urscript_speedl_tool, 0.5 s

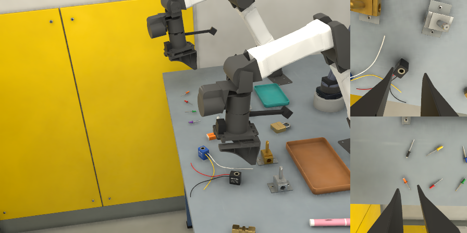R 16 641 1448, 8 100 -1, 35 -4 -94, 26. L 144 666 903, -6 100 2, 11 3 -99, 44. Camera 1607, -4 51 86, 100 8 0

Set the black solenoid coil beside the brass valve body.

speedl(in_tool([-0.009, 0.112, 0.001, -0.26, -0.06, -0.41]), a=5) # right
rq_move(181) # right
speedl(in_tool([-0.046, -0.007, 0.059, 0.08, -0.28, 0.64]), a=5) # left
rq_move(105) # left
